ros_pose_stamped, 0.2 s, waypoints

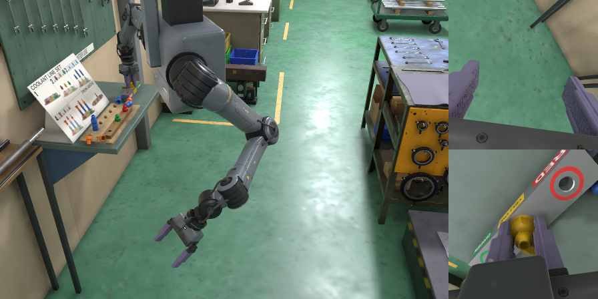R 75 -861 850, 0 0 -100, 94 35 0, 25. L 196 379 818, 66 -7 -74, 26 -91 32, 94. Base. Camera 367 1333 1791, -30 -79 -53, -93 36 -1
right_pose: {position: {x: 0.0752, y: -0.8605, z: 0.8502}, orientation: {x: 0.570, y: 0.821, z: 0.002, w: 0.000}}
right_gripper: {position: 0.0253}
left_pose: {position: {x: 0.1959, y: 0.3789, z: 0.8177}, orientation: {x: 0.916, y: 0.182, z: 0.342, w: 0.104}}
left_gripper: {position: 0.0940}
base: {forward: 0.0000, left: 0.0000, turn_left: 0.000}

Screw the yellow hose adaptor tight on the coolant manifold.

right_pose: {position: {x: 0.0756, y: -0.8611, z: 0.8511}, orientation: {x: 0.864, y: 0.503, z: 0.002, w: 0.001}}
right_gripper: {position: 0.0223}
left_pose: {position: {x: 0.1960, y: 0.3788, z: 0.8180}, orientation: {x: 0.916, y: 0.182, z: 0.342, w: 0.104}}
